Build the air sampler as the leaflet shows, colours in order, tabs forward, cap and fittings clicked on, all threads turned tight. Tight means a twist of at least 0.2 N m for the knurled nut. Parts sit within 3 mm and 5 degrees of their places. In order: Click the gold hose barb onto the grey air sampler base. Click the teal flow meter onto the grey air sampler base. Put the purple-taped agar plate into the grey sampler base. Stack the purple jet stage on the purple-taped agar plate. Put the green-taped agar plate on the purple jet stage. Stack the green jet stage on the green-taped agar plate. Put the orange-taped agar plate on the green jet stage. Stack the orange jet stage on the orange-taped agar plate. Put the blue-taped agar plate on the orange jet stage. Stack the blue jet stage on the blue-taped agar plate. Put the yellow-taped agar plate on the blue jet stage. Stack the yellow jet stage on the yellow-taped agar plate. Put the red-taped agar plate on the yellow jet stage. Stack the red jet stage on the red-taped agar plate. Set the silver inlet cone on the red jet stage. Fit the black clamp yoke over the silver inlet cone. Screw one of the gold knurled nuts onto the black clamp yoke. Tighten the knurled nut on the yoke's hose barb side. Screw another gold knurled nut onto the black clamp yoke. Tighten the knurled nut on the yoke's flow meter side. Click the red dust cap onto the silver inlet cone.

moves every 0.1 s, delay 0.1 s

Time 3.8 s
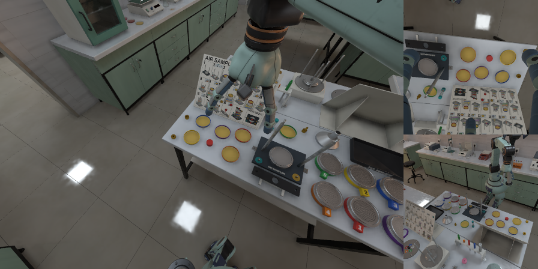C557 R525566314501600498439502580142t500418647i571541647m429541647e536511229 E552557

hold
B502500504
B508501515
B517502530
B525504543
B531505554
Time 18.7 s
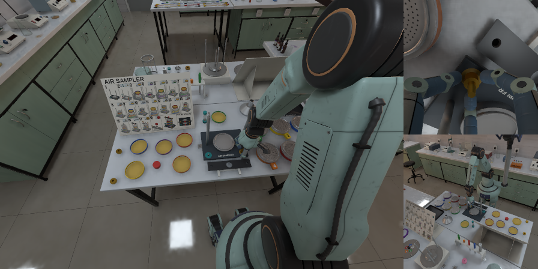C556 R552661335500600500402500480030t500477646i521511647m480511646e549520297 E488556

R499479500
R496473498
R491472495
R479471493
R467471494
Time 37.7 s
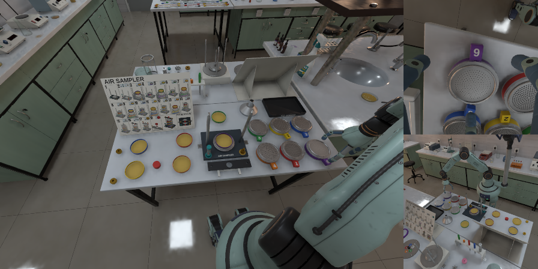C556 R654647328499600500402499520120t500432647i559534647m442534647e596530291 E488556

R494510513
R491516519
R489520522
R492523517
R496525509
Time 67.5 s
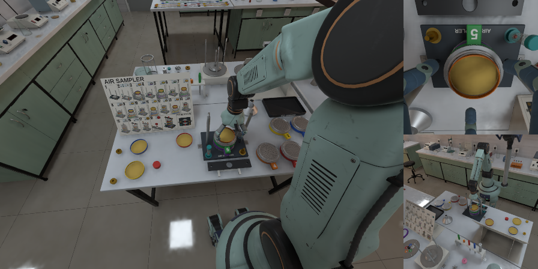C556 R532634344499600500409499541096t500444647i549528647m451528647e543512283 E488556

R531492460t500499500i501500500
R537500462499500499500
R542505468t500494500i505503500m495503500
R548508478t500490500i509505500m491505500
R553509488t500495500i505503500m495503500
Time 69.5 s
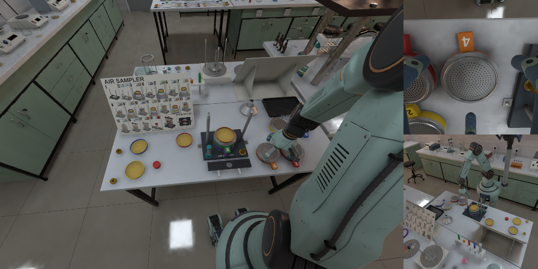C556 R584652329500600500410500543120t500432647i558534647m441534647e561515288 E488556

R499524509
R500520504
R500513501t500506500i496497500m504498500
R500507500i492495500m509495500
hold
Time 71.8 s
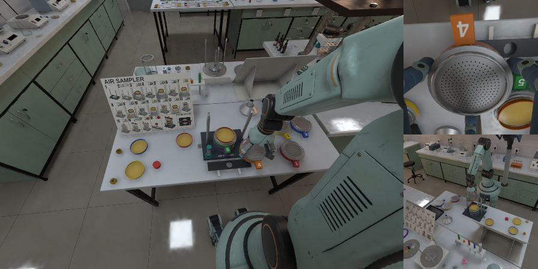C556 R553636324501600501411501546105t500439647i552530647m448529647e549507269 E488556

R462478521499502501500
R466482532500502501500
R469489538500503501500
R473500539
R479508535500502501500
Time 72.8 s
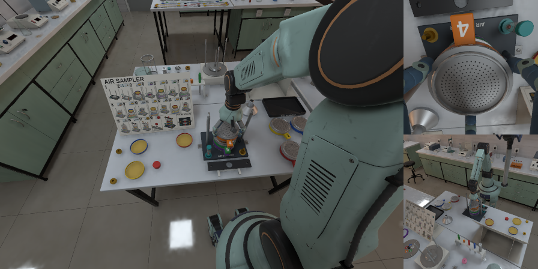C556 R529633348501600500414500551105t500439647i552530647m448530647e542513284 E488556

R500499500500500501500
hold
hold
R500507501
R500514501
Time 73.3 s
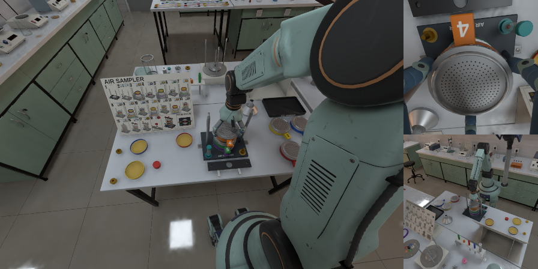C556 R529633348500600500414500551105t500439647i552530647m448530647e542513284 E488556

R500516501500499500500
R500515501
R500512500
R500508500t500518500i474486498m526487498
Rt500506500i491495500m509495500
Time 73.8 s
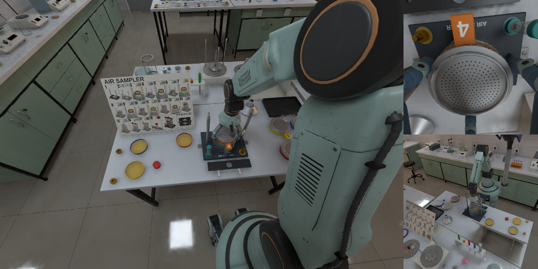C556 R529642348500600500413500550105t500439647i552530647m448530647e541515289 E488556

Rt500499500i501501500m499501500
Rt500497500i503502500m497502500
Rt500495500i504502500m496502500
Rt500494500i505503500m494503500
Rt500496500m496503500
Rt500499500i502501500m498502500
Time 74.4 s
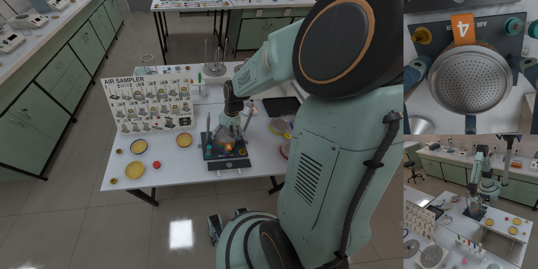C556 R529642348500600500413500550115t500433647i557533647m444532647e541516289 E488556

R500498500
R500489500
R499479498t500507500i495497500m504497500
R498474487i491495500m509495500
R496473475
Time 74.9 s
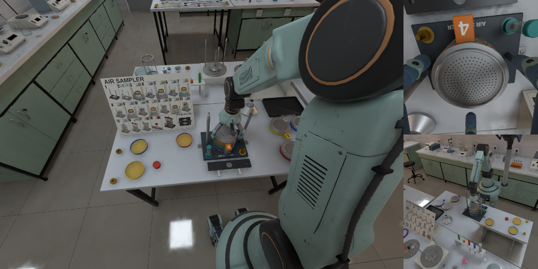C556 R528637348500600500413499550118t500433647i558533647m442534647e541514286 E488556

R490480464500501500500t500501500i496498500m503498500
R483490457499502500500i498499500m502499500
R474499457t500501500m501499500
R467505461499501500500t500503500
R461508470t500501500
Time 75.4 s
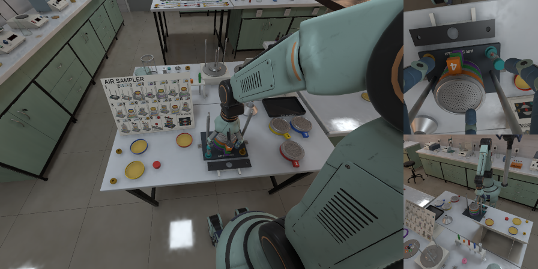C556 R521629329500600501414500552103t500438647i550529647m450529647e543507269 E488556

R456509479t500504500i494496500m505497500
R451510491i499500500m501500500
R448509502t500504500i496498500m504498500
R448509509t500501500i502501500m498501500
R449509512i502501500
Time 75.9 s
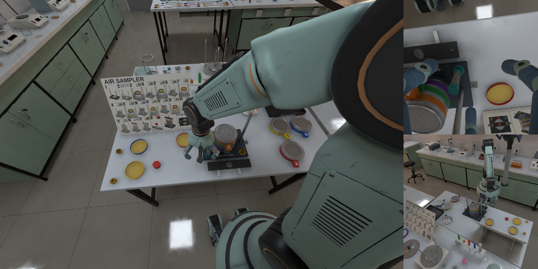C556 R496633320501600501415500552095t500443647i547527647m453528647e536509272 E488556

R449510514
R449512515500499501500
R450513515
R451513515
R451514514
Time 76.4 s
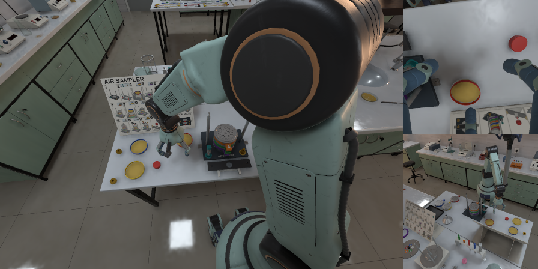C556 R469638328501600500414501551097t500443647i549528647m451528647e518519284 E488556

R450514514
R450515514500499501500
R452515514
R452516513
R452517513
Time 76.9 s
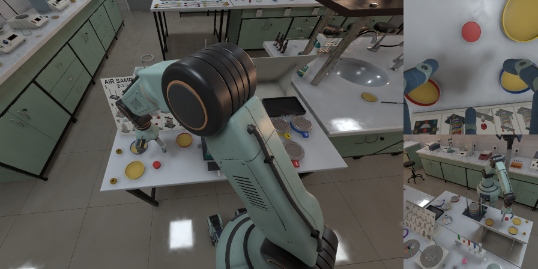C556 R443646335501600500414501551097t500443647i549528647m451528647e500535292 E488556

R453517513
R459516512
R469514509
R480511505
R491506503
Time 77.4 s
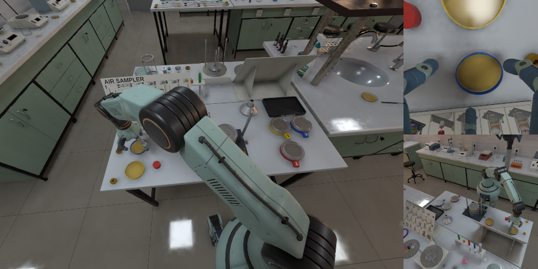C556 R420654341501600500414501551097t500443647i549528647m451528647e485556297 E488556

R498502501
hold
R500500500
R500502501
R500510504
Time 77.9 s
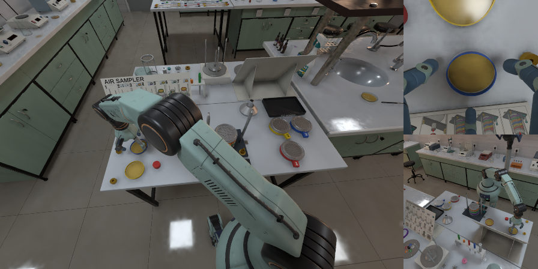C556 R417655342500600500414500551097t500443647i549528647m451528647e483559297 E488556

R500518506t500505500i496498500m504498500
R499521505
R499518502i496498500
R500511500i496498500m504498500
Ri496497500m504498500
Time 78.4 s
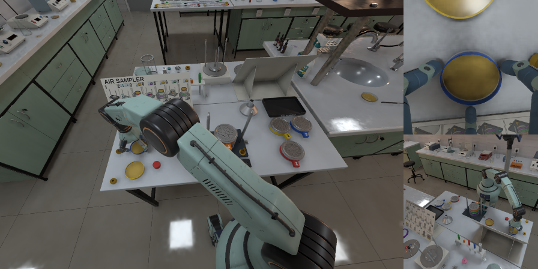C556 R417664344500600500414500551090t500448647i546527647m454527647e482564299 E488556

Rt500502500i496497500m504498500
Rt500504500i501500500m499500500
Ri500501500
Rt500503499i494497499m505497499
R500498500t500506499i487493499m513493499
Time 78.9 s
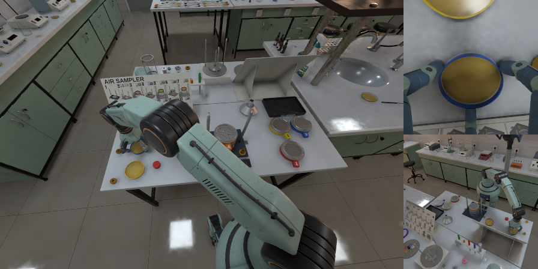C556 R417665344500600500414500551087t500450647i545526647m455526647e482565299 E488556

R502491500t500509498i483490497m518490497
R506484498t500510499i484492498
R518480494m516492498
R531480491
R540479488500499500500
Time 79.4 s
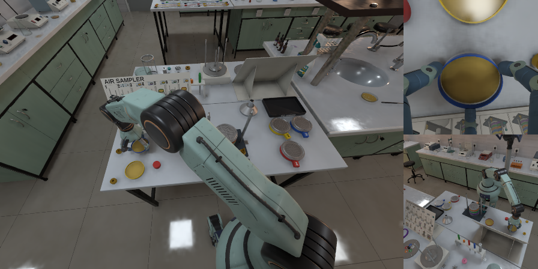C556 R423658342500600500414500551083t500450646i543524646m456524647e485557298 E488556

R544479487m516493498
R546480486
R546481486
R546481487
R547482487
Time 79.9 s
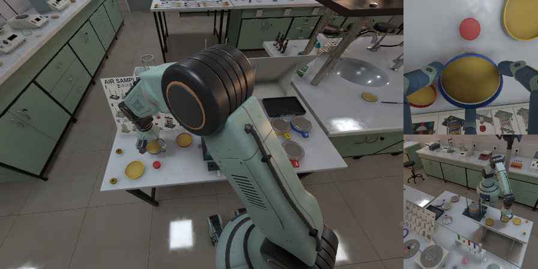C556 R447647335499600501413499550083t500451646i543524646m457525647e501534293 E488556

R547483486
R547484486
R547486487
R549488488
R550490488499501499500
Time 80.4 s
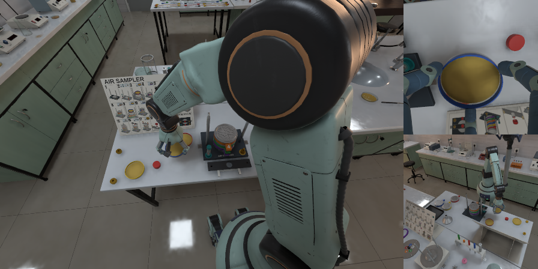C556 R473638327499600501413499550083t500451646i543524646m457525647e520518284 E488556

R550492487i484494498m517493498
R548491487500501499500
R547488488500502499500
R548485493
R547483501500501499500
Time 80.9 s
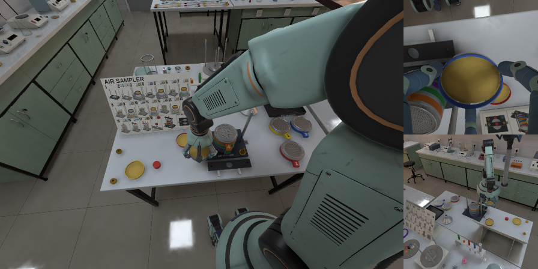C556 R500632320499600500414499552083t500451647i543524646m457525647e537509272 E488556

R543484515
R538487528
R532491539
R528495544500499498500
R524500544500498499500
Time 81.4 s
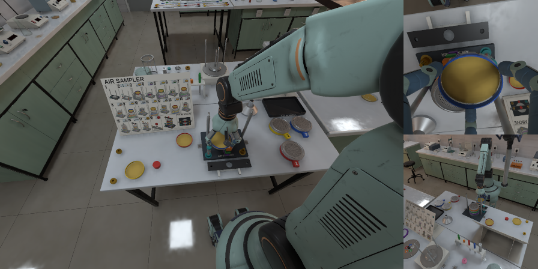C556 R521625333499600500415499552083t500451647i543524646m457525647e544507268 E488556

R519506541
R512511529
R506512517
R502508507501499499500
R500503502
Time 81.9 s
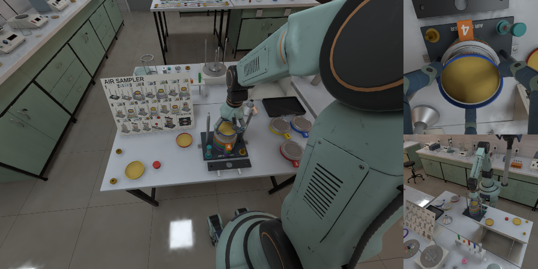C556 R529629348499600500414500551083t500451647i543524646m457525647e543511281 E488556

Ri483494498m517494498
hold
R500501500
R500509500
R499517500
R499517500
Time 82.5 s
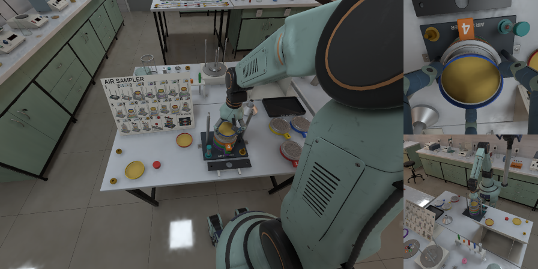C556 R529631348500600500413500550083t500451647i543525647m457526647e542512283 E488556

R500512500t500506499i487495498m513495498
R500506500t500502500i496498500m504498500
Rt500499500i501501500m499501500
Rt500497500i503502500m497502500
R500500500t500495500i504503500m496503500
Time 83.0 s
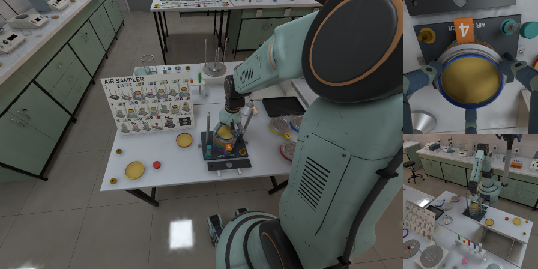C556 R529637348500600500413500550086t500450647i544525647m455526647e541514286 E488556

Rt500493500i505503500m495503500
Rt500495500i503502500m497501500
R500498500t500498500m499500500
R500489500
R502479497
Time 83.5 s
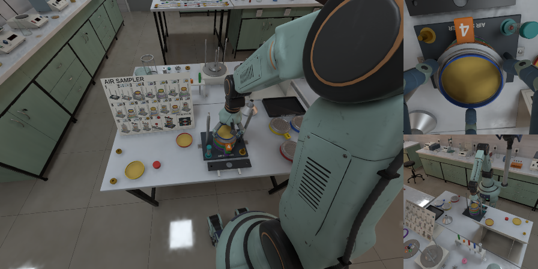C556 R529636348500600500413500550097t500444647i549528647m451529647e542514286 E488556

R508475486
R516477473
R523483464500499500500
R529491460
R534501463
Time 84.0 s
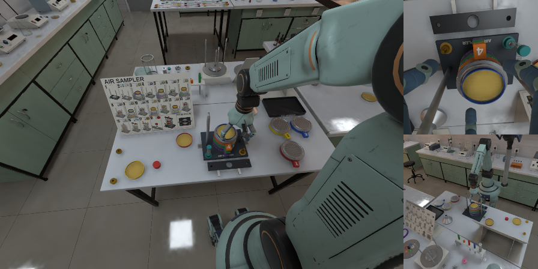C556 R537625335499600501413499549097t500444647i549528647m451529647e545507270 E488556

R539508469
R545512484499500499500
R548513500
R550512513
R548509520
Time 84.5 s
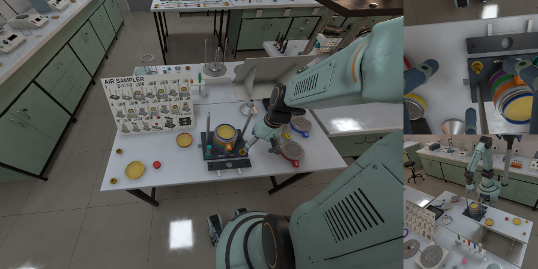C556 R560629326499600500413499549097t500444647i549528647m451529647e549505263 E488556

R548508523
R547507525500501498500
R547507526
R547507526
R548508526
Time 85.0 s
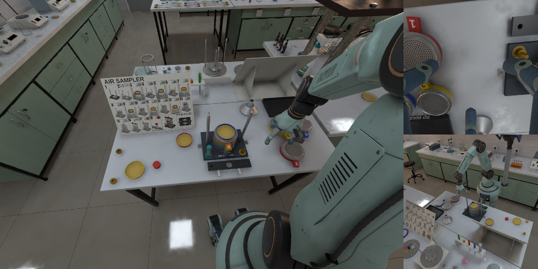C556 R586633339499600500413500550097t500444647i549528647m451529647e557511280 E488556

R548509526500501499500t500495500i504502500m496502500
R547509526
R547510525501501499500t500495500i505503500m495502500
R548511525t500492500i508505500m492504500
R547511525t500493500i507504500
